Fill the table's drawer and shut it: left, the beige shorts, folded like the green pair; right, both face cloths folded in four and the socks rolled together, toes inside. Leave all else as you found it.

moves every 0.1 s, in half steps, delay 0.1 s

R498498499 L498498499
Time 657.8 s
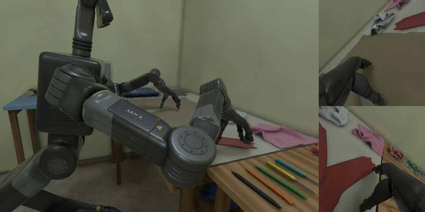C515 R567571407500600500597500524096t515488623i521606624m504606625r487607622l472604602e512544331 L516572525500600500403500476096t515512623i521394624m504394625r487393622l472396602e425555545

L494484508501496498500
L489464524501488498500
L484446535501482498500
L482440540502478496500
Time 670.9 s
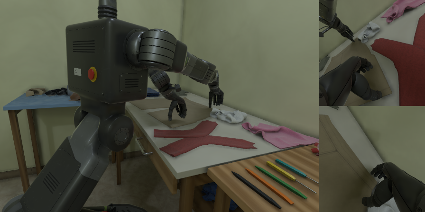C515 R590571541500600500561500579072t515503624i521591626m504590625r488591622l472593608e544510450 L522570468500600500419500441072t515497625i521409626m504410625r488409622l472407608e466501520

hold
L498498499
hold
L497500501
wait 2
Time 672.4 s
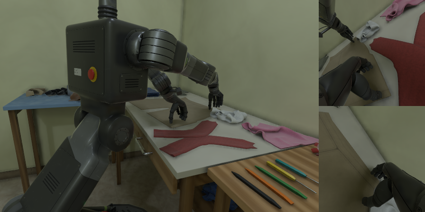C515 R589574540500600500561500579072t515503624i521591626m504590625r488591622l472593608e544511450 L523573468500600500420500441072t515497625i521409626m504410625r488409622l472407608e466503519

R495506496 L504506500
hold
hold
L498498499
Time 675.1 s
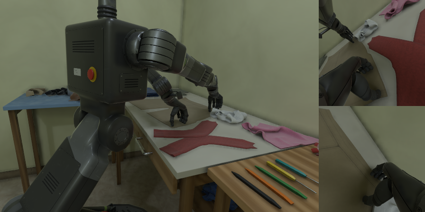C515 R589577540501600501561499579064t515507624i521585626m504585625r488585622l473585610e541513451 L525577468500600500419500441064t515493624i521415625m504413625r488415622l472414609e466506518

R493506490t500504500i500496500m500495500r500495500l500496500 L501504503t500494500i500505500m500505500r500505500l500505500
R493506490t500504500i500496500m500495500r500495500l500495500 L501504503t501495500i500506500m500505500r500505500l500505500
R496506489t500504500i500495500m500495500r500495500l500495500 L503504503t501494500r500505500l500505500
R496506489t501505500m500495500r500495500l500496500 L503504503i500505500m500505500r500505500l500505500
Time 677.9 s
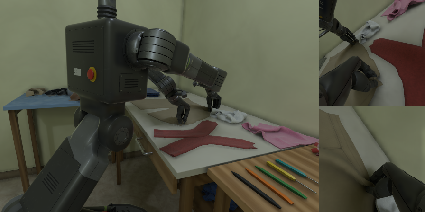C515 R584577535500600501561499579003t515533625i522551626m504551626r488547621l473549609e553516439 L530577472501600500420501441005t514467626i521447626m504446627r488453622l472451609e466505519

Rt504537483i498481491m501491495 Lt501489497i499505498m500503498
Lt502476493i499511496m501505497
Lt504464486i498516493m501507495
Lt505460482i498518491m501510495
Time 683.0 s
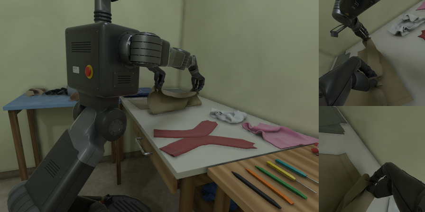C515 R563551574500600499571501570001t515536625i520551626m505552625r488547621l473549609e521498479 L497541531500600500419500441002t515464625i522448626m505447626r487452623l472451609e413481558

B520548500
B517540500
L501496492 B511528500
B505514500
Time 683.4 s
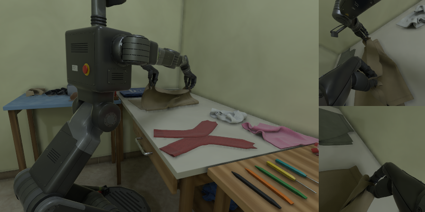C515 R553551593500600499571501570001t515536625i520551626m505552625r488547621l473549609e511497499 L487541550500600499419500441002t515464625i522448626m505447626r487452623l472451609e404480578

hold
hold
hold
hold
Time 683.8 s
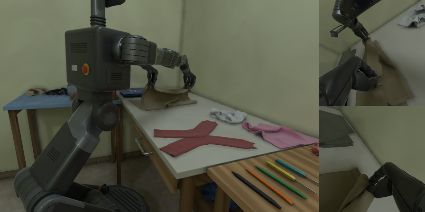C515 R553550593500600500571501570001t515536625i520551626m505552625r488547621l473549609e510497502 L487540550500600500419500441002t515464625i522448626m505447626r487452623l472451609e403480581

hold
hold
hold
hold
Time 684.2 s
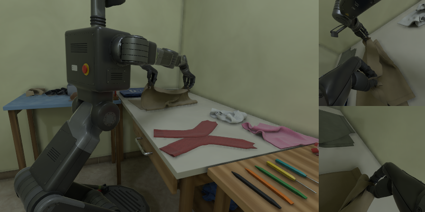C515 R552551594500600499571501570001t515536625i520551626m505552625r488547621l473549609e509497502 L486540551500600500419500441002t515464625i522448626m505447626r487452623l472451609e402481581

hold
R498498495
hold
hold
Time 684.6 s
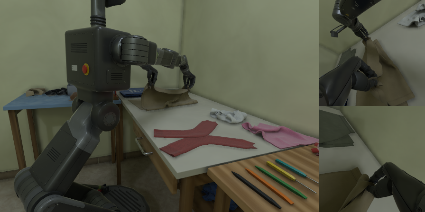C515 R553551594500600499571501570001t515536625i520551626m505552625r488547621l473549609e509497502 L486540551500600500419500441002t515464625i522448626m505447626r487452623l472451609e402481581

hold
hold
hold
hold
R501496494 L500498496
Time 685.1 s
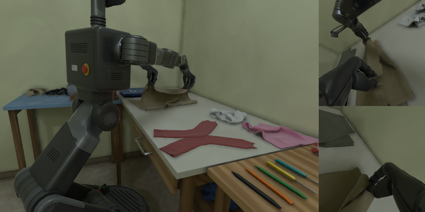C515 R552551594500600499571501570001t515536625i520551626m505552625r488547621l473549609e509498502 L486540551500600500419500441002t515464625i522448626m505447626r487452623l472451609e402481581

R503496488 L501498492 B501501502
R506496481500502500500 L503498488500502500500 B503502503
R507498475 L506498483 B504503505
R508498473500502500500 L507498479500502500500 B505504506
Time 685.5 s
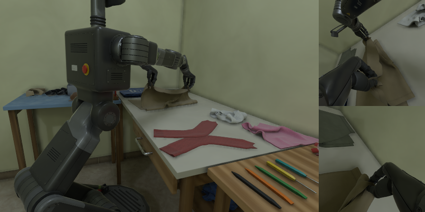C515 R553550594500600499571500570001t515536625i520551626m505552625r488547621l473549609e515499500 L486540551500600500419500441002t515464625i522448626m505447626r487452623l472451609e402481582

R510498467500502500500 L509498476500504500500 B506505507
R513496462500504500500 L509496471 B507506509
R517498457499504502500 L510498467500504500500 B508506510
R517498453501504503500 L510498463500504500500 B510507511
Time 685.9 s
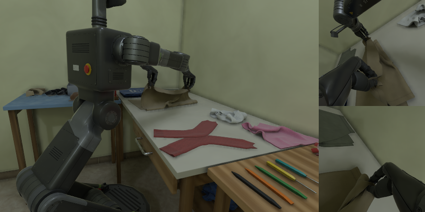C515 R553551593501600499571500570001t515536625i520551626m505552625r488547621l473549609e525501497 L487540551500600500419500441002t515464625i522448626m505447626r487452623l472451609e403481584

R521498450500506500500 L511498461500506500500 B511508512
R522498446500506500500 L515498458500506500500 B511509514
R521498444500506500500 L514498456500506500500 B511509515
R522496437499506502500 L513498453500506500500e542490486 B512510515
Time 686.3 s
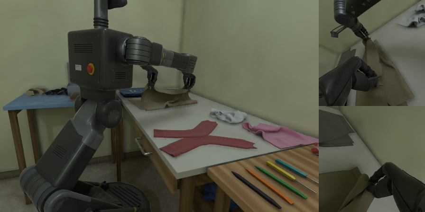C515 R553551593500600500571500570001t515536625i520551626m505552625r488547621l473549609e535503496 L487540550500600500419500441002t515464625i522448626m505447626r487452623l472451609e406481587

R523496434499506502500 L513498451500506500500e542492486 B513510515
R525496435499506502500 L516498450500506500500 B514510516
R524500436500506500500 L516498450500506500500 B513510517
R525498435500506500500 L517496448500506500500 B514511517
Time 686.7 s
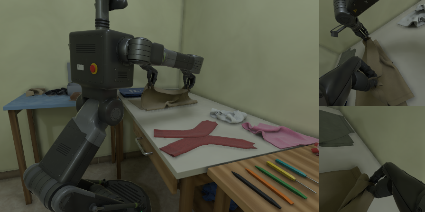C515 R552551593500600500571500570001t515536625i520551626m505552625r488547621l473549609e543504496 L486541550500600500419500441002t515464625i522448626m505447626r487452623l472451609e410480590

R523498434498506499500 L514498449500506500500 B514511516
R524494432498506499500 L514498449500508500500 B514511517
R524498436499506502500 L515498452500508500500 B513511517
R524496436499508502500 L513498451500506500500 B513510516
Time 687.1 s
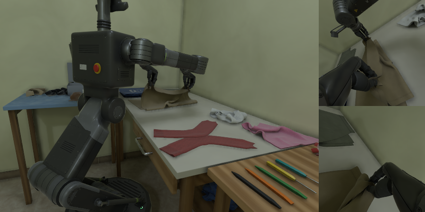C515 R552551593501600499571500571001t515536625i520551626m505552625r488547621l473549609e549504497 L486541550500600500419500441002t515464625i522448626m505447626r487452623l472451609e413480593

R524496438 L513498453500506500500e540494481 B513510515
R522498442500506500500e519506449 L514498456500506500500 B512509515
R520498446500506500500 L513496457500506500500 B511509514
R517498448500506500500 L510498458500506500500 B511509513
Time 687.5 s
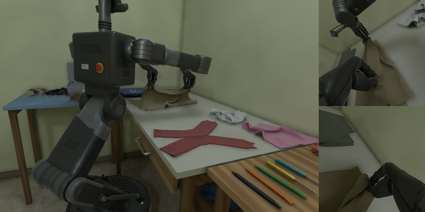C515 R552551592500600500571500570001t515536625i520551626m505552625r488547621l473549609e553504497 L486540550499600500419500441002t515464625i522448626m505447626r487452623l472451609e416479595

R515496452500504500500 L508496464 B510508512
R513498457498504499500 L508498468501504498500 B509507511
R513496462498504499500 L507498470498504499500 B508506510
R512496468500504500500 L505498474498504499500 B507505508
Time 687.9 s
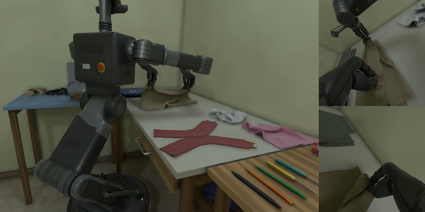C515 R552551592500600500571500571001t515536625i520551626m505552625r488547621l473549609e556504498 L486540550500600500420500441002t515464625i522448626m505447626r487452623l472451609e418479597

R511496472 L505498478 B506504507
R505496478499502502500 L504498482500502500500 B504504506
R503496484 L501498487 B503503504
R500496491 L499498493 B502502502
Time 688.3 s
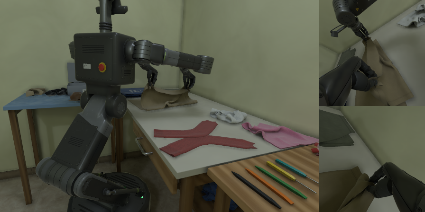C515 R552551592500600499571501571001t515536625i520551626m505552625r488547621l473549609e557504499 L486540550500600499419500441002t515464625i522448626m505447626r487452623l472451609e419480598

R501496494
hold
R498498499
hold
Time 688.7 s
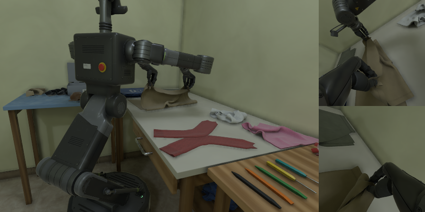C515 R552551592499600499571501571001t515536625i520551626m505552625r488547621l473549609e557504499 L486541550500600499420499441002t515464625i522448626m505447626r487452623l472451609e419480598

hold
hold
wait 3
R499498497495500498500 L496500505496500498500
R499500497490502493500 L491500509492502494500
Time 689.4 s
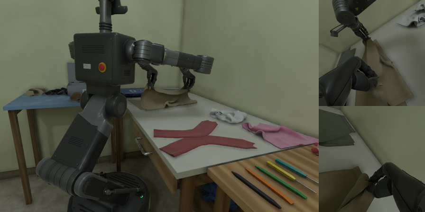C515 R552551592499600499571501571001t515536625i520551626m505552625r488547621l473549609e557504499 L486541550500600499420499441002t515464625i522448626m505447626r487452623l472451609e419480598

R499500497484502491500 L489502515488502492500
R497500497483502490500 L488502517488502492500
R500500496483504490500 L488502517485502493500
R500502496483504488500 L491502516486502492500
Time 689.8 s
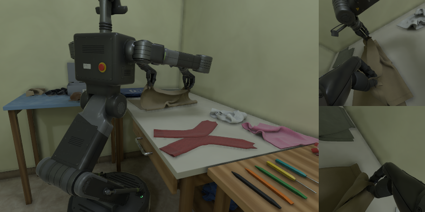C515 R552551591505599489572504570001t515536625i520551626m505552625r488547621l473549609e555503503 L485541552504600492419499442002t515464625i522448626m505447626r487452623l472451609e412483602

R500500496482502487500 L490504517486500492500
R500502496481502489500 L488504517484502491500
R500502496481504489500 L487504518484502491500
R500502496480504486500 L489504519484502491500
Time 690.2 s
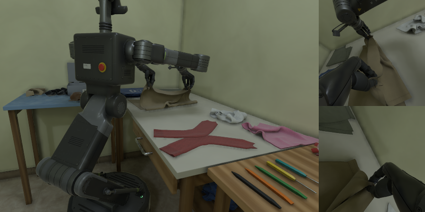C515 R553552590512596477574507567001t515536625i520551626m505552625r488547621l473549609e554502509 L483542555510598482418497443002t515464625i522448626m505447626r487452623l472451609e402488606

R500500496480502486500 L489504519484502493500
R501504494479504488500 L489504519484502493500
R501504494479504488500 L488504521484502491500
R501504494480504486500 L486506520484502491500
